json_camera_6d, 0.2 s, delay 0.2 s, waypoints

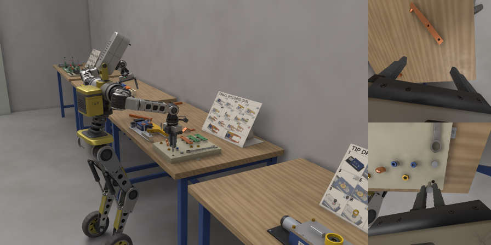R -63 126 1991, 1 95 30, 68 22 -71, 16. L -432 -265 2838, 25 93 27, -97 24 9, 110. Base. Camera 1664, 0 -95 -30
{"right": {"position": [-0.063, 0.126, 1.991], "rotation": [0.737, -0.206, 0.643, 0.676, 0.215, -0.705], "gripper": 0.016}, "left": {"position": [-0.432, -0.265, 2.838], "rotation": [-0.018, 0.285, -0.959, -0.967, 0.239, 0.089], "gripper": 0.110}, "base": [0.000, 0.000, 0.000]}

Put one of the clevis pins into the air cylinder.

{"right": {"position": [-0.073, 0.079, 2.071], "rotation": [0.732, -0.206, 0.650, 0.682, 0.227, -0.695], "gripper": 0.000}, "left": {"position": [-0.432, -0.264, 2.838], "rotation": [-0.024, 0.285, -0.958, -0.966, 0.239, 0.095], "gripper": 0.110}, "base": [0.000, 0.000, 0.000]}
